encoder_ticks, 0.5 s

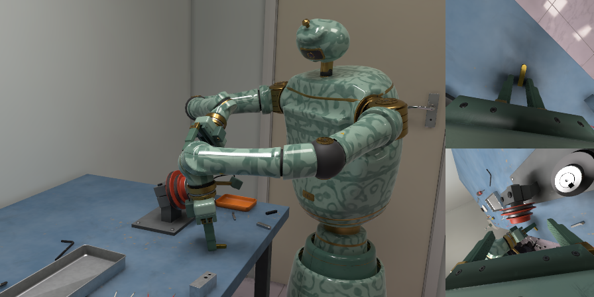R joints 94 32 -78 119 -155 78 -45, 558 1 161, 60 49 -63, -64 -18 -75, 110. L joints 93 23 -83 61 -140 121 -28, 613 199 14, -15 8 -98, 41 91 1, 26. Torso joints 212. Camera 1067 1092 496, -46 -86 -24, -88 47 2
3112,2409,1165,3401,288,2933,1537,110,3107,2308,1106,2745,458,3421,1733,26,212

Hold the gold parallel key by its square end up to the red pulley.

3053,2374,1162,3335,241,2851,1551,110,3105,2307,1105,2744,455,3417,1734,0,212
